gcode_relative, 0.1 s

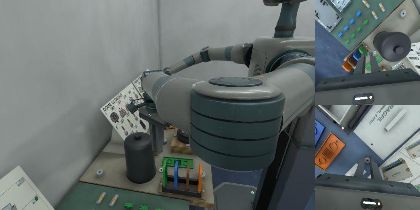R 609 -563 15, 0 -1 -100, 83 56 -1, 19. L 502 297 192, 0 0 -100, 83 -56 0, 16. Base. Camera 373 785 601, 22 -88 -41, -97 -22 -4

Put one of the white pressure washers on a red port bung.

T1 G91 G1 X-2.8 Y7.9 Z18.8 A0.0 B0.0 C0.0 S9.4
